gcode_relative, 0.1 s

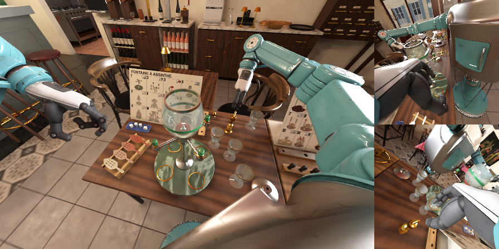R 448 -445 221, -2 1 -100, -54 84 2, 42, tips 15 19 124, 24 76 125, 7 76 125. L 420 105 328, -46 13 -88, 26 97 1, 34, tips 15 -13 111, 16 -81 111, 6 -43 74. Base. Camera 149 -36 574, 60 -30 -74, -45 -89 0

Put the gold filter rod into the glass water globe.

T1 G91 G1 X0.5 Y-3.2 Z-11.7 A-0.2 B-0.1 C0.3 S41.9
